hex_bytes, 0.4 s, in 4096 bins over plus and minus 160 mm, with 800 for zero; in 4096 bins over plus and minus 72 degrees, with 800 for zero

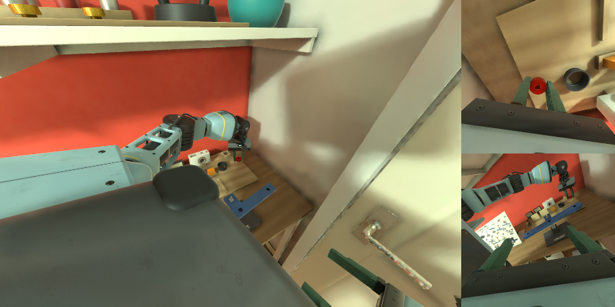R 171 346 83, -61 22 76, 78 33 53, 110. L 44 547 636, 0 100 1, -100 0 1, 31. Base. Head 51 39. Camera 615, 0 63 78, 100 0 0

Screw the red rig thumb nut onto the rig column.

800800800800800800000AE26265C5800800800FF6800800800800800
